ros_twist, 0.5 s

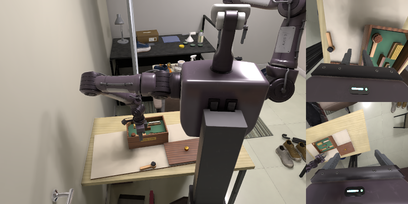R 476 -121 1457, 0 0 -100, 0 -100 0, 110. L 233 371 944, 0 0 -100, 96 29 0, 34. Base. Camera -655 174 1878, 80 10 -60, 10 -99 -3

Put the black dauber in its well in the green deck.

right_twist: {linear: {x: -0.001, y: 0.000, z: 0.000}, angular: {x: 0.00, y: 0.00, z: 0.00}}
right_gripper: {position: 0.110}
left_twist: {linear: {x: -0.178, y: -0.083, z: -0.063}, angular: {x: -0.01, y: 0.00, z: 0.13}}
left_gripper: {position: 0.040}
cmd_vel: {linear: {x: 0.000, y: 0.000}, angular: {z: 0.000}}
